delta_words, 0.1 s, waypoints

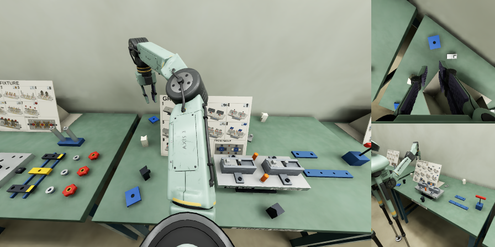R -192 344 604, 0 100 0, 85 0 52, 26. Base. Head 1 41. Camera 539, 0 65 76, 100 0 0

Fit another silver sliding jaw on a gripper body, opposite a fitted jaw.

R left 30 down 70 away 29 tipaway 0 B500500500 E505500
